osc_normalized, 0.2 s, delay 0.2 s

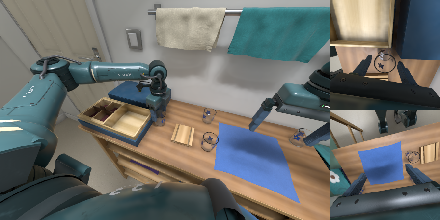R 376 -179 202, 0 0 -100, 0 100 0, 110. L 450 199 67, 0 0 -100, 98 -19 0, 72. Base. Head 22 42. Camera 107 31 434, 69 28 -67, 38 -93 0

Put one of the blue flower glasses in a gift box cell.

[0.000, 0.000, 0.000, 0.000, 0.000, 0.000, -1.00, 0.000, 0.000, 0.000, 0.000, 0.000, 0.000, -0.30, 0.000, 0.000, 0.000, 0.000, 0.000]
